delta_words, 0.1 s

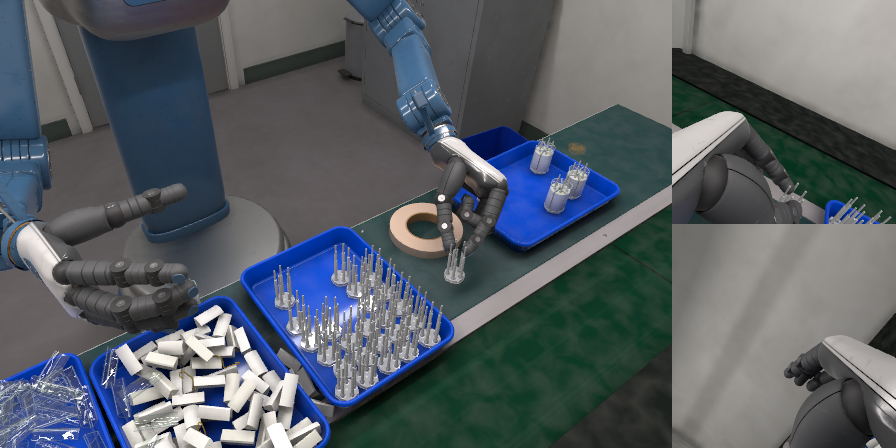R -188 411 443, 96 -12 25, 24 -7 -97, 136, tips 21 -15 175, 30 148 177, 6 149 178, -18 150 173, -40 147 146. L 215 622 645, -26 58 -77, -95 0 32, 2, tips 21 -47 176, 23 -79 178, 9 -62 92, -14 -58 82, -31 -58 74. Camera 725, 0 67 74, 100 0 0

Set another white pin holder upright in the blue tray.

R right 0 tipaway 0 L up 2 tipaway 0 close 2t501489497i502510497m500499498r500499499l501500499
